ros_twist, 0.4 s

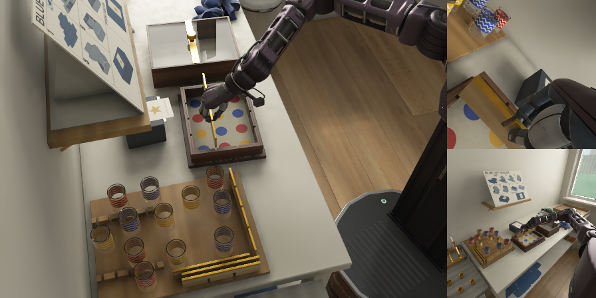R 547 -422 92, 7 -13 -99, 96 -27 10, 0, tips 13 35 104, 18 49 104, 4 48 107, -8 34 56, -18 33 50. Base. Camera 981 358 1102, -32 -53 -79, -86 51 0

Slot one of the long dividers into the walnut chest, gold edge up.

twist: {linear: {x: -0.003, y: 0.000, z: -0.018}, angular: {x: 0.00, y: 0.01, z: 0.02}}
gripper: {position: 0.000}
thumb: {thumb_x: 0.000, thumb_y: 0.000, thumb_z: 0.000}
index: {index_x: 0.000, index_y: 0.000, index_z: 0.000}
middle: {middle_x: 0.000, middle_y: 0.000, middle_z: 0.000}
ring: {ring_x: 0.000, ring_y: 0.000, ring_z: 0.000}
little: {little_x: 0.000, little_y: 0.000, little_z: 0.000}
cmd_vel: {linear: {x: 0.000, y: 0.000}, angular: {z: 0.000}}
